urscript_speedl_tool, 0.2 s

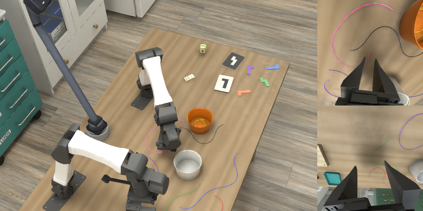R -183 1389 735, 5 100 -2, 19 1 98, 75. L -48 1478 1075, 2 100 9, 98 0 -21, 26. Camera 2318, -5 76 65, 100 7 0

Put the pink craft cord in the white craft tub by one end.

speedl(in_tool([0.000, 0.000, 0.000, 0.00, 0.00, 0.00]), a=5) # right
rq_move(0) # right
speedl(in_tool([-0.020, 0.013, 0.012, -0.06, -0.07, -0.03]), a=5) # left
rq_move(167) # left
